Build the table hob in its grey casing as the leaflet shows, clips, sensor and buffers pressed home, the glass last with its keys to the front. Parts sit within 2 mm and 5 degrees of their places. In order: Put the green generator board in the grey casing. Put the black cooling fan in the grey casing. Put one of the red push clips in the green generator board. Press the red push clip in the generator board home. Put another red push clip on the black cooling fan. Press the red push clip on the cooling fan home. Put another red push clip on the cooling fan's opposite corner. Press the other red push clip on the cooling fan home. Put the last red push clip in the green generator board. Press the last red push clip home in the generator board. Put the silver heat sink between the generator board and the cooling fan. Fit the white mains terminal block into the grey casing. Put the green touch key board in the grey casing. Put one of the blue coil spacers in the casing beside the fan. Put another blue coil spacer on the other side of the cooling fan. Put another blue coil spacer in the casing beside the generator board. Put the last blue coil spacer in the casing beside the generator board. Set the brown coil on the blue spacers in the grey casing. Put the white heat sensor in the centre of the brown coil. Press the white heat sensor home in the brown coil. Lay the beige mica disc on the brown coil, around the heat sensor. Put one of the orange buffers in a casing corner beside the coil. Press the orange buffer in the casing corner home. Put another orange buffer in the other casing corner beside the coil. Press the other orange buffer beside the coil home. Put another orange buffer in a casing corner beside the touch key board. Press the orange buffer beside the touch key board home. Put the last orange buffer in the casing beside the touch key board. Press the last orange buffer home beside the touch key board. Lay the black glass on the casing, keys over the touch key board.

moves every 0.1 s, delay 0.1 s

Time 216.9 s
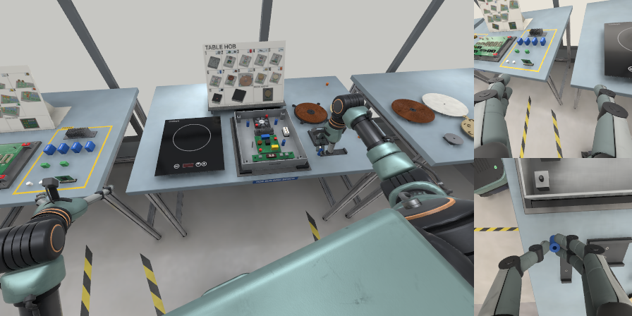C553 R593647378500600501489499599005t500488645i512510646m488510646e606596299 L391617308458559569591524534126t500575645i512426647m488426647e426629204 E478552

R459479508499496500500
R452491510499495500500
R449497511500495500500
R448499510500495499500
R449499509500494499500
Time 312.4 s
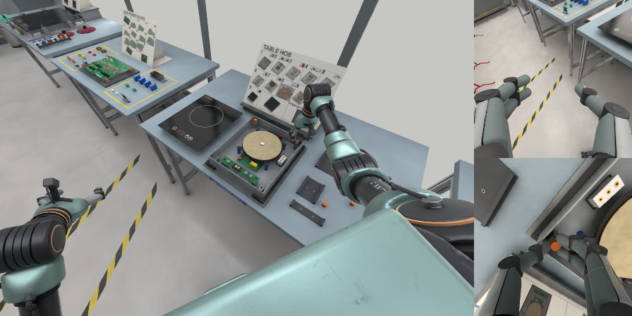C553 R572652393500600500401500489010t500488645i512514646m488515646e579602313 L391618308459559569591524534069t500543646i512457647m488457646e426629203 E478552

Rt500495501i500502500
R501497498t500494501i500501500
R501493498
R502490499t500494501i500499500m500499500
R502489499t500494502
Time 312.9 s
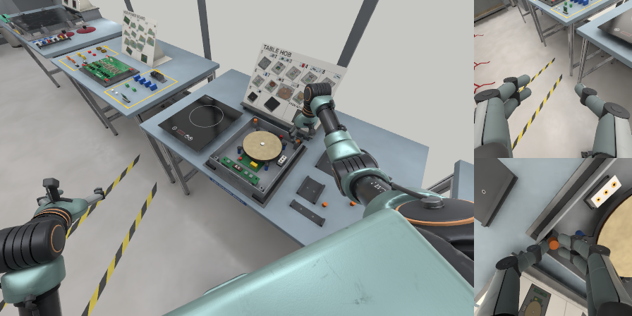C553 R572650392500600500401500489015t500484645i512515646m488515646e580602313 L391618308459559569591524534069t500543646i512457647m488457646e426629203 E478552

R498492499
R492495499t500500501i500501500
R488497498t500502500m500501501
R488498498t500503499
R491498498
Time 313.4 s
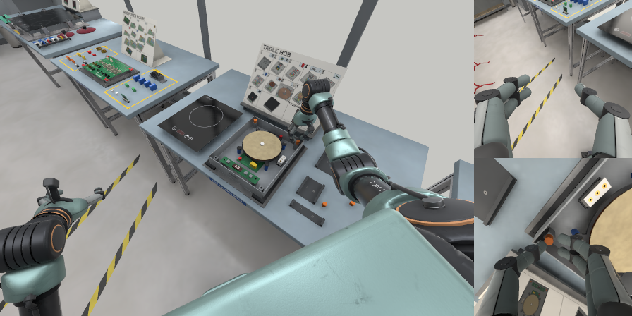C553 R569648392500600500401500489016t500482646i512516646m488515646e578602314 L391618309458559569591524534069t500543646i512457647m488457646e426629203 E478552

R495498498
hold
hold
hold
R500502499
R500504499
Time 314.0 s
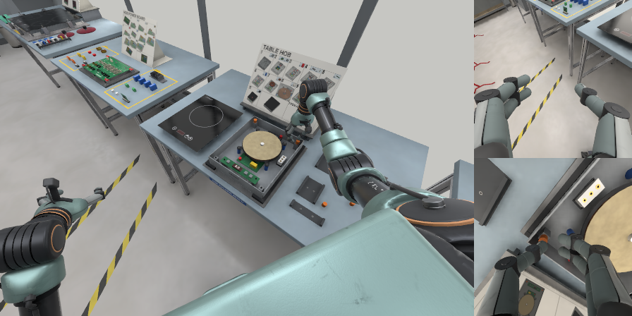C553 R567648392500600500401500489016t500483645i512516646m488516646e577603314 L391618309458559569591524534069t500543646i512457647m488457646e426629203 E478552

R500505498
R501505498
R500506498
R500509498
R500511498
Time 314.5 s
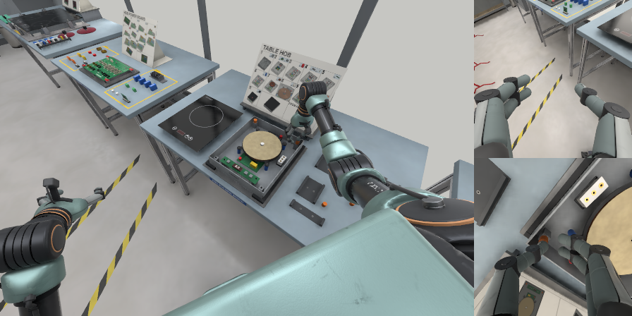C553 R568650393500600501401500489014t500485644i512516646m488516646e577603314 L391618309458559569591524534069t500543646i512457647m488457646e426629204 E478552

R500513498t500497502
hold
R498511497t500496503
R499506497t500495503
R499501497t500495503
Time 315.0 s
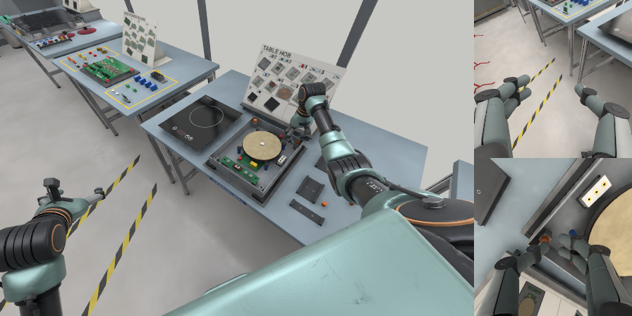C552 R568650393501600502401501489013t500485644i512516646m488516646e577603315 L391618309459559569591524534069t500543646i512457647m488457646e426629205 E478552

R500496498t500495503
R500492497499500501500
R501492497
Rt500501499
R500498499t500503498
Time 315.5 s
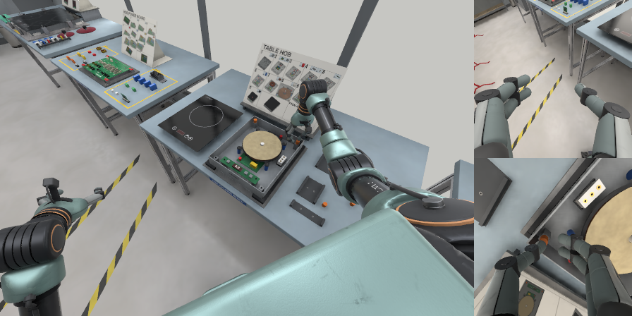C553 R568648392500600500401500489018t500480647i512516646m488516646e577603314 L391618309458559569591524534069t500543646i512457647m488457646e426629203 E478552

hold
R499498500t500497499i500504500m500504500
R500493499m500505500
R500488498
R500490498
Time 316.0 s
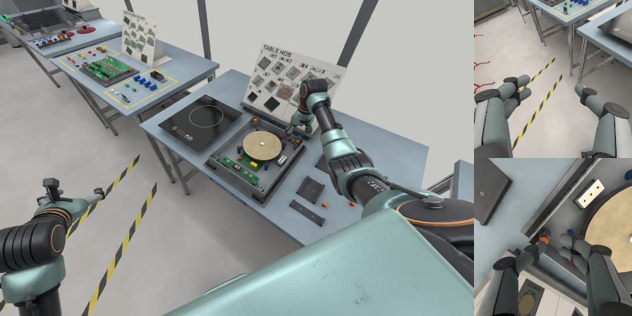C553 R568646392500600500401500489022t500480645i512519646m488519646e578602314 L391618308458559569591524534069t500543646i512457647m488457646e426629203 E478552

hold
hold
Ri500501500
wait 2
B497501497
B487505489
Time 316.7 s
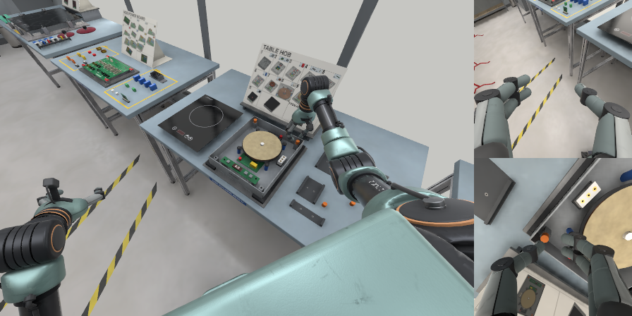C553 R568645392500600500401500489025t500479645i512521646m488521647e578602314 L391618308458559569591524534069t500543646i512457647m488457646e426629203 E478552

R500498498 B474511478
B462517467
B452521459
B447524455
B446524454
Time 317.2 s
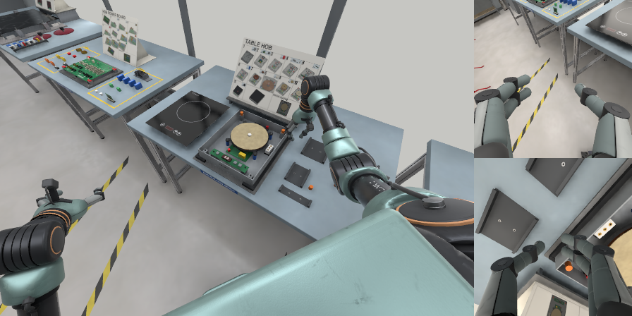C553 R568644391500600500401500489025t500479645i512521646m488521647e580602309 L391618308458559569591524534069t500543646i512457647m488457646e425629200 E478552

B448523455
B456520461
B465516468
B477510479
B489504490
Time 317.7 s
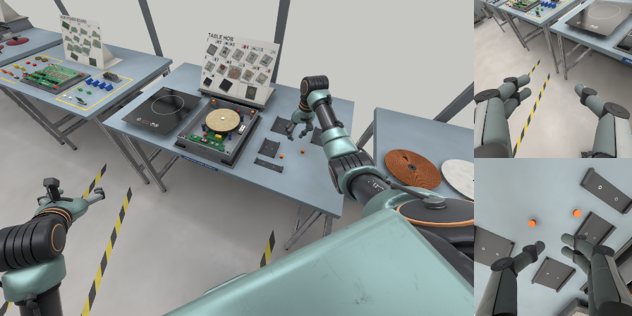C552 R567644393500600500401500489025t500479645i512521646m488521647e578602315 L391618309458559569591524534069t500543646i512457647m488457646e426629205 E478552

hold
hold
hold
hold
hold
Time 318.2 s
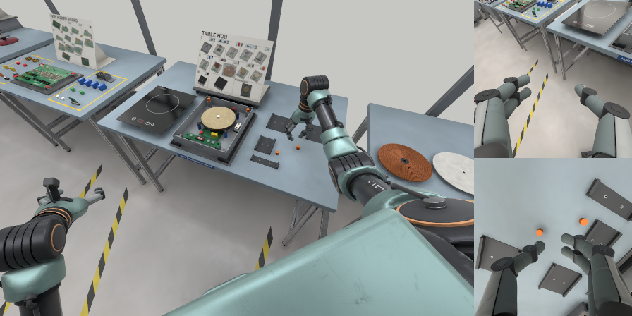C553 R567645392500600500401500489025t500479645i512521646m488521647e578602313 L391618308459559569591524534069t500543646i512457647m488457646e426629202 E478552

hold
hold
hold
hold
R505503500500513500500
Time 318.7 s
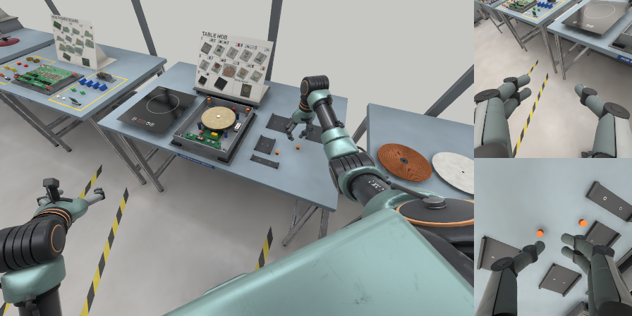C553 R567645392500600500401500489025t500479645i512521646m488521647e578602314 L391618309459559569591524534069t500543646i512457647m488457646e426629203 E478552

R510506500500527500500
R512508501500532500500
R512509502500533500500
R512511502500533500500
R511512501500530500500
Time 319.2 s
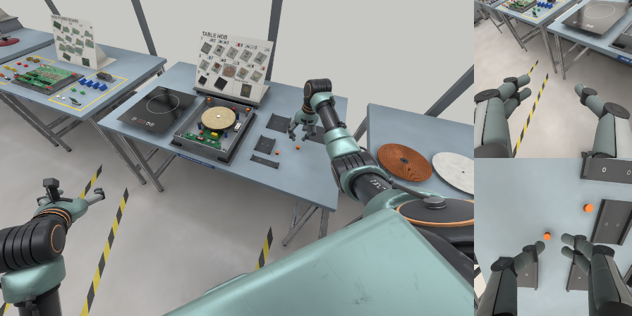C553 R573649393500600499408500539025t500479645i512521646m488521647e579601315 L391618309458559569591524534069t500543646i512457647m488457646e426629204 E478552

R508515500501521499500
R504516499501512499500
R501510499
R500502499500501500500
hold
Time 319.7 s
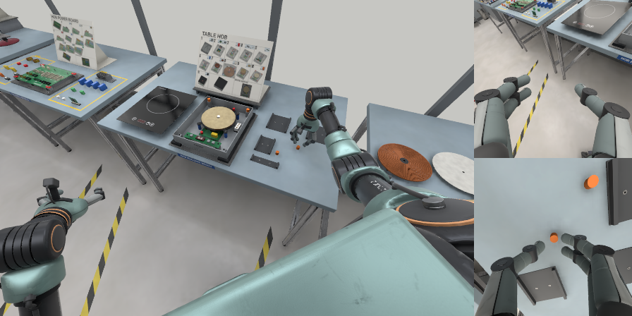C553 R576656394500600500422500562025t500479645i512521646m488521647e579601314 L391618309458559569591524534069t500543646i512457647m488457646e426629203 E478552

hold
hold
hold
R501507499
R501515500
R500517500
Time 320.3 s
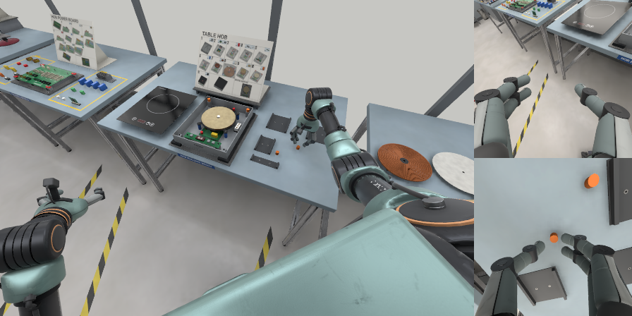C553 R576659394500600500422500562025t500479645i512521646m488521647e578602314 L391618309458559569591524534069t500543646i512457647m488457646e426629204 E478552

R500514500
R500509499
hold
hold
hold
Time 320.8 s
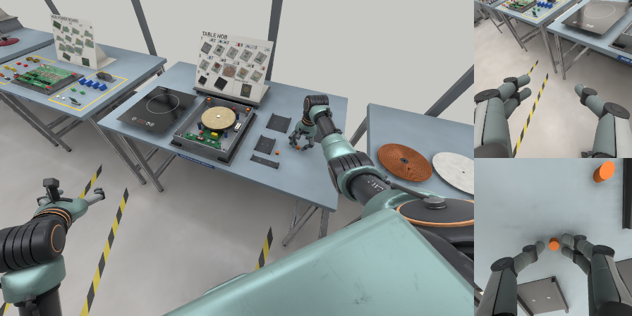C553 R576664394500600500422500562025t500479645i512521646m488521647e577602315 L391618309458559569591524534069t500543646i512457647m488457646e426629203 E478552

Rt500504500i500496500m500495500
hold
Rt500504500i500496500m500495500
Rt500504500i500496500m500495500
Rt500504500i500496500m500495500
Rt500504500i500496500m500495500
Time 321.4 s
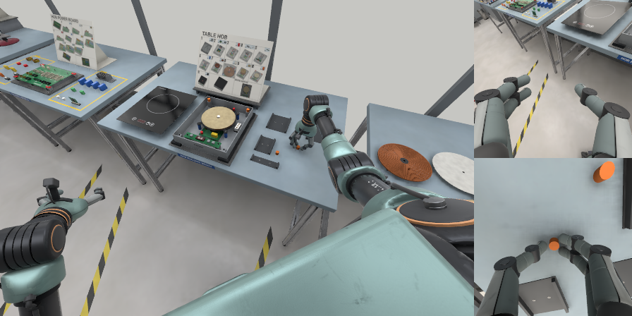C553 R576664394500600500422500562014t500484645i512516646m488515647e577602315 L391618309458559569591524534069t500543646i512457647m488457646e426629203 E478552

Rt500504500i500496500m500495500
Rt500504500i500496500m500495500
Rt500499500i500495500m500498500
Rt500502499i500499499m500498499
Rt500507497i500496498m500495497
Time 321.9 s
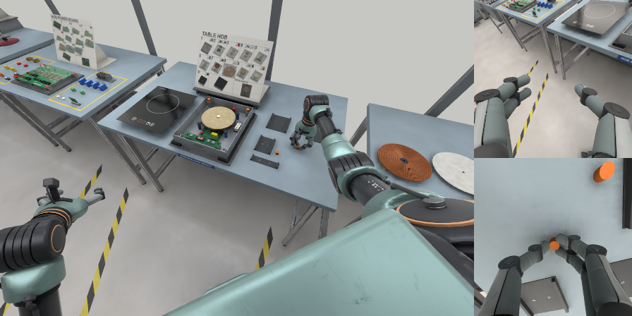C553 R576664394500600500422500562008t500486646i512512647m488510647e577602315 L391618309458559569591524534069t500543646i512457647m488457646e426629203 E478552

Rt500511496i500495498m500494497
R500493499t500508497i500496498m500495498
R500481499i500495498
R494471498501501501500i500494498m500494498
R483465496500503501500t500507497
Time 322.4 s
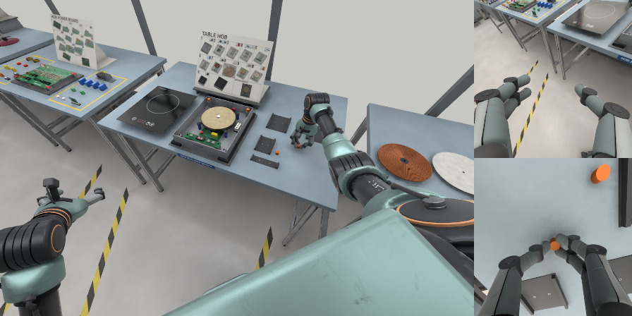C553 R576659394500600500422500562005t500488645i512512646m488510646e579602314 L391618308458559569591524534069t500543646i512457647m488457646e426629203 E478552

R470470494500505500500i500494498
R456481493500507500500t500509496i500493497m500493497
R447492491499509500500m500492497
R445494491500509500500i500492497
R446495491500509500500t500509496
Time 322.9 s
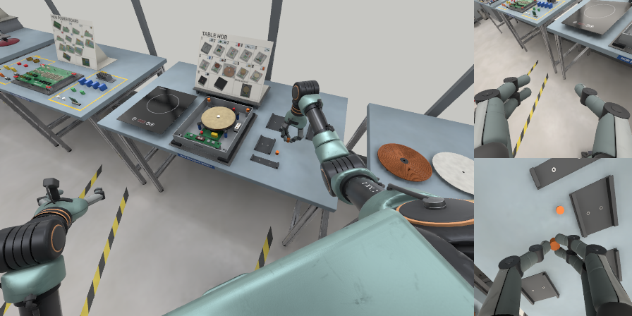C553 R555648391500600500430500571005t500488645i512511646m488509646e568606314 L391618309458559569591524534069t500543646i512457647m488457646e426629204 E478552

R446495491500510500500
R446494491500509500500
R446494491500509500500
R446495491500509500500
R446495491500509500500
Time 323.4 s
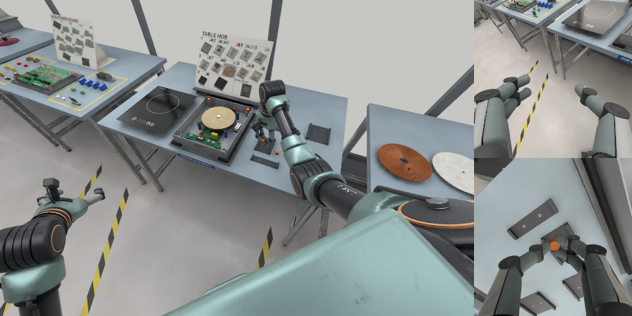C553 R526646387500600500444500583005t500488645i512511646m488509646e546607313 L391618308458559569591524534069t500543646i512457647m488457646e426629204 E478552

R446494492500509501500
R445495491500509501500
R449495491500509500500
R453496492500508500500
R464500494500506500500
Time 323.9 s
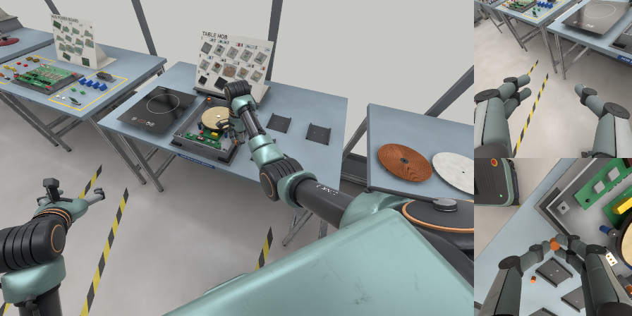C553 R497644383500600500458500591005t500488645i512511646m488509646e527602312 L391618308458559569591524534069t500543646i512457647m488457646e427629203 E478552

R478507496500504500500
R489508497501502501500
R497505498
hold
hold
